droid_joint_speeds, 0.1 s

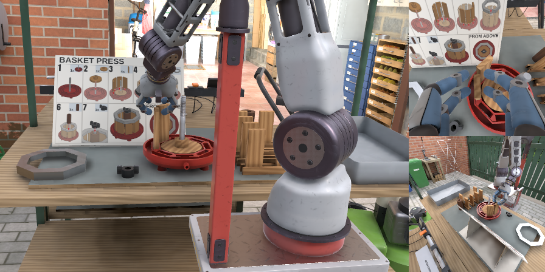R joints -46 13 131 -88 31 -146, 735 274 183, 71 -1 -70, -2 -100 0, 25, tips 18 -21 146, 18 21 146, -18 20 146, -18 -20 146. Torso joints 404. Base. Camera -410 334 472, 94 -16 -31, -16 -99 5

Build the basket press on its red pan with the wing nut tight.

[-0.01, -0.17, -0.46, 1.35, 0.61, -0.83, 0.71, 0.000, 0.000, 0.000, 0.000, 0.000, 0.000, 0.000, 0.000, 0.000, 0.000, 0.000, 0.000, 0.000, 0.000, 0.000, 0.00]
